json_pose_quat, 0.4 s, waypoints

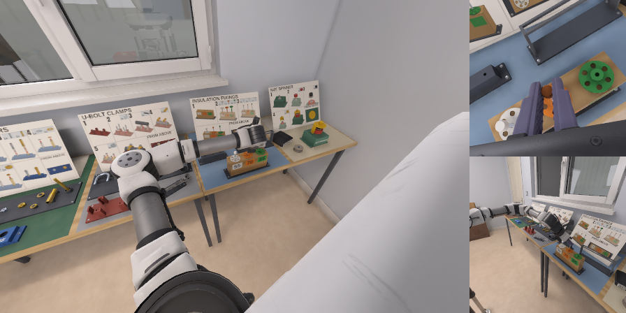R 690 -426 164, 58 -36 -73, -52 -85 0, 12. Base. Camera 238 -46 636, 61 -41 -68, -55 -83 0
{"arm": {"position": [0.690, -0.426, 0.164], "rotation": [0.100, 0.894, -0.253, 0.355], "gripper": 0.012}, "base": [0.000, 0.000, 0.000]}

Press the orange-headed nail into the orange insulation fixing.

{"arm": {"position": [0.691, -0.426, 0.148], "rotation": [0.100, 0.895, -0.254, 0.353], "gripper": 0.000}}
